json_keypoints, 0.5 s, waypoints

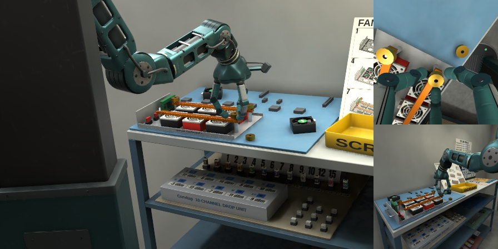R 432 -312 951, 0 1 -100, -87 50 0, 33, tips 0 -25 153, 22 13 153, -22 12 152. Base. Camera -955 -338 1444, 93 11 -35, 8 -99 -11
{"arm": {"points": [431.4, -313.2, 1071.0, 454.8, -325.6, 951.0, 408.5, -299.1, 951.0], "thumb": [0.0, -24.9, 152.7], "index": [21.8, 12.6, 152.9], "middle": [-21.5, 12.4, 152.3]}, "base": [0.0, 0.0, 0.000]}

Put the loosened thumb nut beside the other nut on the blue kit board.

{"arm": {"points": [432.2, -313.7, 1070.9, 449.6, -323.7, 950.7, 412.9, -303.5, 951.1], "thumb": [0.0, -18.1, 152.7], "index": [16.8, 9.6, 152.9], "middle": [-17.5, 10.4, 152.3]}}
